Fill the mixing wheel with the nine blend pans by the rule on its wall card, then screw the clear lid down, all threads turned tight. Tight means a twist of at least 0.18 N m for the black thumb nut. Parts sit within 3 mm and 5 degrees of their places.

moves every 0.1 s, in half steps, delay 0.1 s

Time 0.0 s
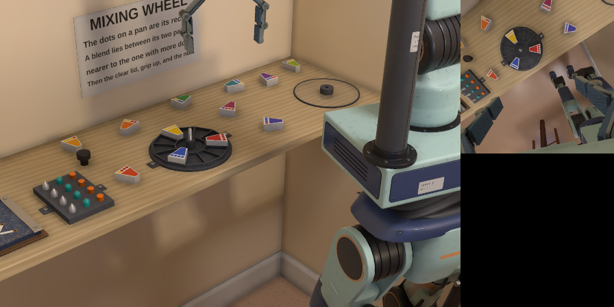C531 R498643601501600500593499536138e570533573

hold
B503501505
B510503518
B520506535
B528508551
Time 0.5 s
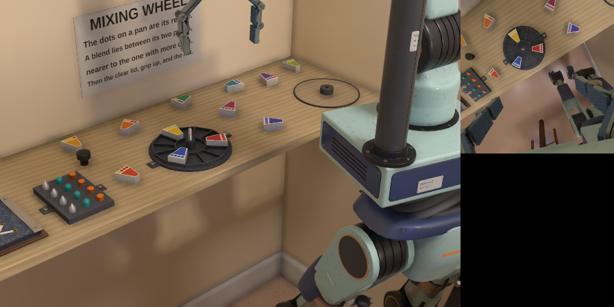C531 R494643600501600500592499540138e568533574

B533510560
B536511564
B536511564
B532510557
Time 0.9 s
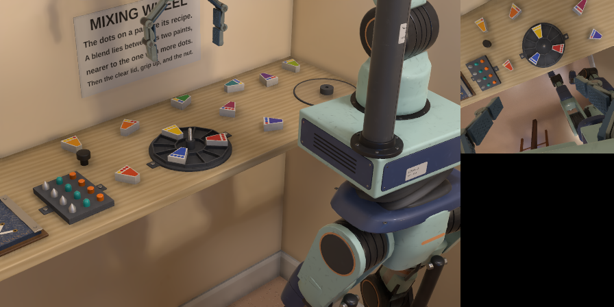C531 R476643593501600500583499556138e554533581

B525508545
B515505529
B506502512
hold
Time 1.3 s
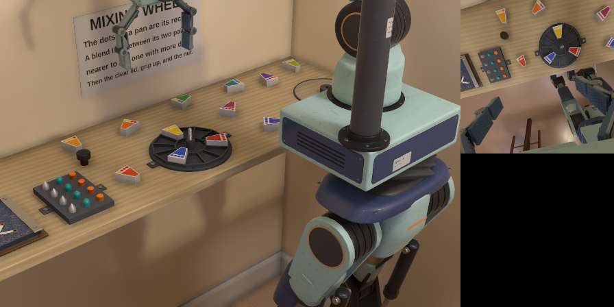C531 R464643587501600500576499565138e542533584

hold
hold
hold
hold
R485518510500512502460
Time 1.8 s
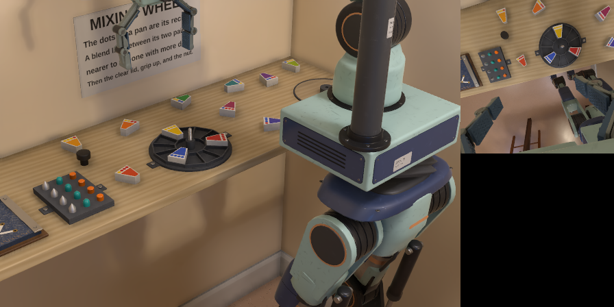C531 R465643587501600500576499565138e542533584

R466540522500528502460
R436572539500550500460
R411602554500572500460
R394622564498586502460
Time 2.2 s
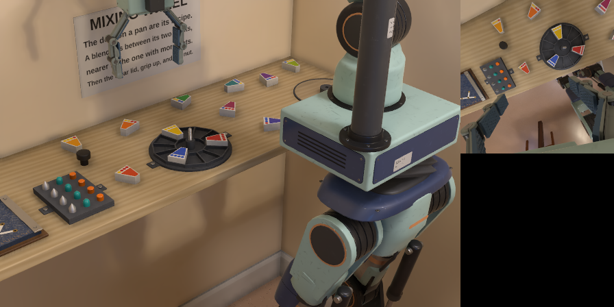C531 R457651592501600500588499548115e532537590

R389628568500590502460
R387626570500592502470
R387620570500592504500
R391598570502588504500
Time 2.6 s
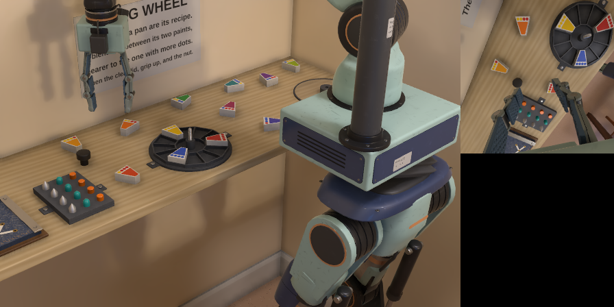C531 R433679606502600499598498483058e504558599

R402572563502580504500
R428548544503560506500
R453532529503538506500
R477512513500518504500
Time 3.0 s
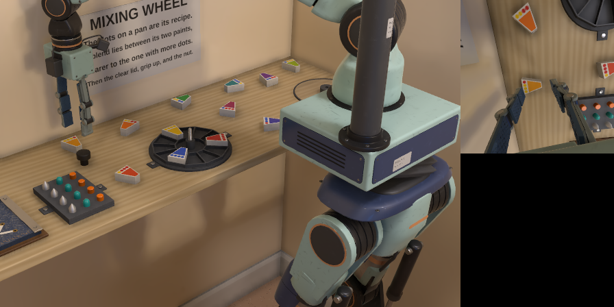C531 R413696619502600500573498431056e487583600

R492502503
hold
hold
R502504500502500502500
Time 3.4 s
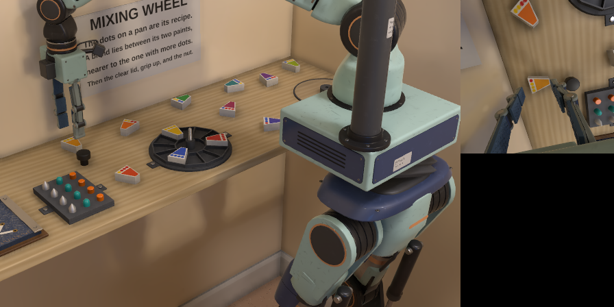C531 R410698620500600500567499426056e485587601

R506508497
R508514497
R506520497
R504524500
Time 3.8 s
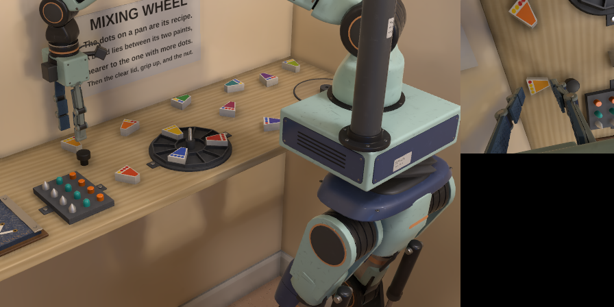C531 R411699620500600501567501426056e486586600

R502522500
R500518500
R498512500
hold
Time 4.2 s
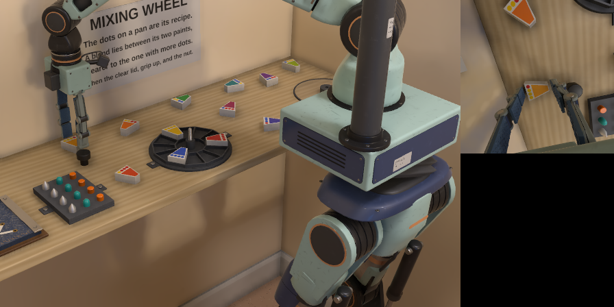C531 R412704620500600500567501426056e485588600

R500502500500500500485
hold
hold
hold
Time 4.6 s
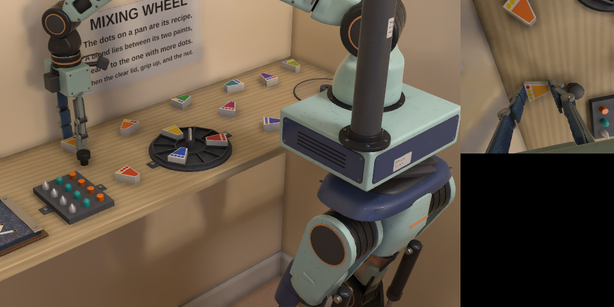C531 R412705620500600501567501426047e485589600

R500498500500500500491
R500482500
R500460500e511476505
R502436500
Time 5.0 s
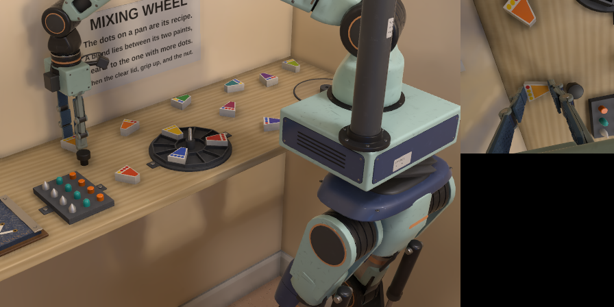C531 R412704620500600501567501426046e485588600

R506428501500502500500
R525446505500506498500
R549470511500512498500
R583490519498520500500
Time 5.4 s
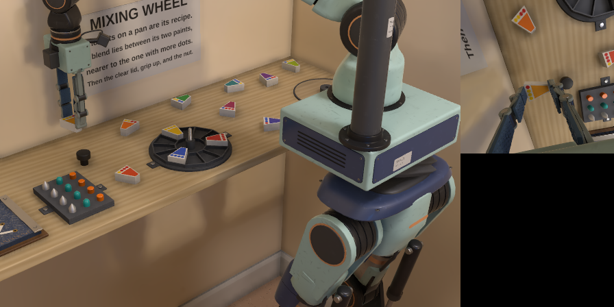C531 R414690620499600501566501425046e489578600

R609496524498526500500
R626500527500530498500
R628500529500532498500
R630502528498532498500
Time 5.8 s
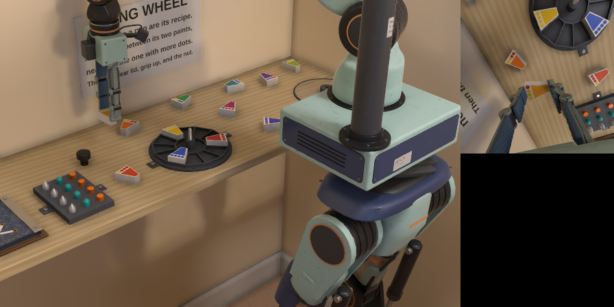C531 R436689625499600501550501414046e500563601

R630506530498532498500e558456514
R622520527500530498500e546472517
R607534525500526496500
R578536518500518498500
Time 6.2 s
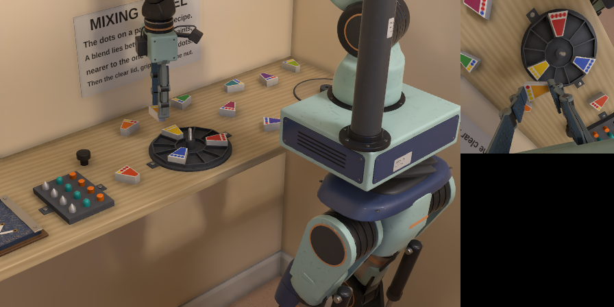C531 R464691632499600500528501404046e513552604

R547528511500512498500
R521516504
R506506499
hold
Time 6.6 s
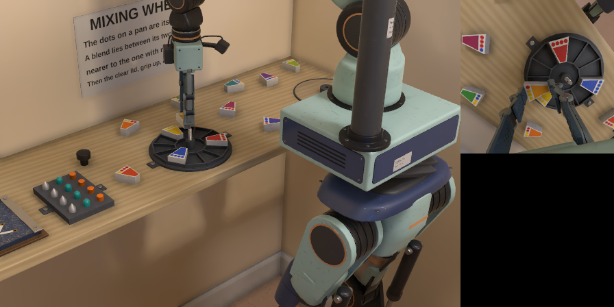C531 R476697634500600500518500402046e515553607

hold
R500502498
R500506496
R500512496
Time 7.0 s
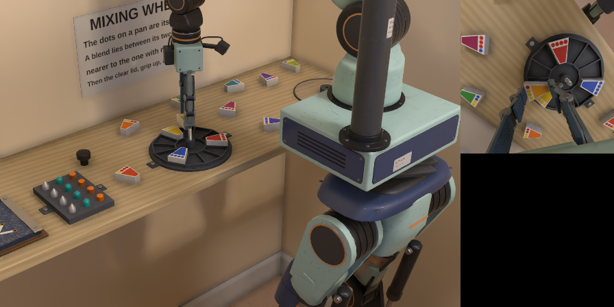C531 R476697634500600500518500402046e515553607

R500514496500502500500
R500514498
R502516498
R500516500
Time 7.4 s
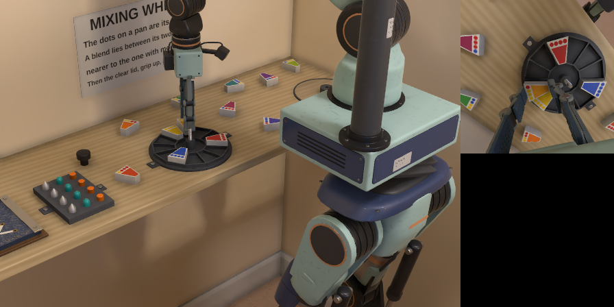C531 R476700633500600500517500402046e513554607

R500512500
R500508502
R500508500
hold
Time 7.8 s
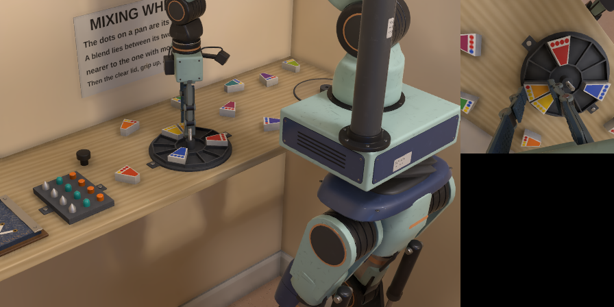C531 R477703633500600500518500402046e511556608

hold
hold
R500500500500500500510
hold
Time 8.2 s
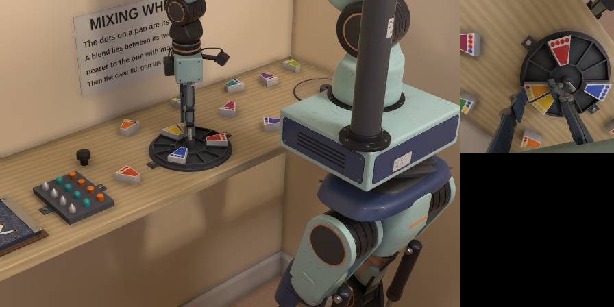C531 R476703633500600500518500402046e511556608

hold
hold
R502490500
R502472500
